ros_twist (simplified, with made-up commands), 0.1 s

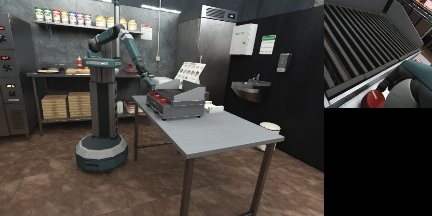R 346 584 908, -16 5 -99, 65 75 -6, 17, tips 16 24 124, 16 68 125, 7 45 63. Base. Camera 1736 744 1205, -96 -5 -29, -7 100 6

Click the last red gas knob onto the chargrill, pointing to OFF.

twist: {linear: {x: 0.000, y: -0.002, z: 0.011}, angular: {x: 0.03, y: 0.03, z: -0.03}}
gripper: {position: 0.002}
thumb: {thumb_x: 0.000, thumb_y: 0.000, thumb_z: 0.000}
index: {index_x: 0.000, index_y: 0.000, index_z: 0.000}
middle: {middle_x: 0.000, middle_y: 0.000, middle_z: 0.000}
cmd_vel: {linear: {x: 0.000, y: 0.000}, angular: {z: 0.00}}
